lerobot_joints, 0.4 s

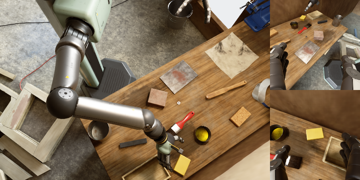R joints -31 121 11 98 -39 -8 -133, 624 -573 170, 55 -26 -79, -34 -94 7, 123, tips 0 -71 145, 23 70 146, 0 70 146, -23 70 146. L joints 93 45 -68 88 -72 40 148, 570 79 331, -7 -81 -58, -100 5 4, 126, tips 0 76 145, 23 -74 147, 0 -74 147, -23 -74 147. Torso joints 752. Camera 461 -633 1106, -9 32 -94, 97 24 -1
{"right_j1.pos": -31.0, "right_j2.pos": 120.9, "right_j3.pos": 10.8, "right_j4.pos": 97.6, "right_j5.pos": -39.1, "right_j6.pos": -7.5, "right_j7.pos": -133.2, "right_grip.pos": 97, "right_thumb_x.pos": 0.0, "right_thumb_y.pos": -70.8, "right_thumb_z.pos": 145.2, "right_index_x.pos": 23.0, "right_index_y.pos": 69.8, "right_index_z.pos": 146.3, "right_middle_x.pos": 0.0, "right_middle_y.pos": 69.8, "right_middle_z.pos": 146.3, "right_ring_x.pos": -23.0, "right_ring_y.pos": 69.8, "right_ring_z.pos": 146.3, "left_j1.pos": 93.1, "left_j2.pos": 44.7, "left_j3.pos": -68.5, "left_j4.pos": 88.0, "left_j5.pos": -72.0, "left_j6.pos": 40.5, "left_j7.pos": 147.8, "left_grip.pos": 100, "left_thumb_x.pos": 0.0, "left_thumb_y.pos": 75.7, "left_thumb_z.pos": 144.9, "left_index_x.pos": 23.0, "left_index_y.pos": -74.1, "left_index_z.pos": 146.5, "left_middle_x.pos": 0.0, "left_middle_y.pos": -74.1, "left_middle_z.pos": 146.5, "left_ring_x.pos": -23.0, "left_ring_y.pos": -74.1, "left_ring_z.pos": 146.5, "t1.pos": 751.7}

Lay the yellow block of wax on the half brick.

{"right_j1.pos": -47.3, "right_j2.pos": 127.0, "right_j3.pos": 14.5, "right_j4.pos": 85.1, "right_j5.pos": -30.8, "right_j6.pos": -4.8, "right_j7.pos": -129.9, "right_grip.pos": 98, "right_thumb_x.pos": 0.0, "right_thumb_y.pos": -71.2, "right_thumb_z.pos": 145.3, "right_index_x.pos": 23.0, "right_index_y.pos": 69.7, "right_index_z.pos": 147.1, "right_middle_x.pos": 0.0, "right_middle_y.pos": 69.7, "right_middle_z.pos": 147.1, "right_ring_x.pos": -23.0, "right_ring_y.pos": 69.7, "right_ring_z.pos": 147.1, "left_j1.pos": 92.9, "left_j2.pos": 44.9, "left_j3.pos": -68.3, "left_j4.pos": 88.4, "left_j5.pos": -71.8, "left_j6.pos": 40.4, "left_j7.pos": 148.0, "left_grip.pos": 100, "left_thumb_x.pos": 0.0, "left_thumb_y.pos": 75.7, "left_thumb_z.pos": 144.9, "left_index_x.pos": 23.0, "left_index_y.pos": -74.1, "left_index_z.pos": 146.5, "left_middle_x.pos": 0.0, "left_middle_y.pos": -74.1, "left_middle_z.pos": 146.5, "left_ring_x.pos": -23.0, "left_ring_y.pos": -74.1, "left_ring_z.pos": 146.5, "t1.pos": 752.9}
